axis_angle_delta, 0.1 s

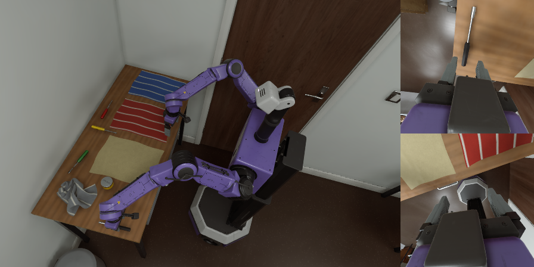R 489 10 316, 0 0 -100, 0 -100 0, 94. L 508 529 197, -1 0 -100, 16 -99 0, 46. Base. Camera 211 710 1365, 10 -57 -82, -92 -36 14

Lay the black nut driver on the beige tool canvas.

right position: 0.0 0.0 0.0; rotation: -0.60 0.80 -0.05 0.1
left position: 1.0 0.5 -2.8; rotation: 0.31 -0.95 -0.03 0.4
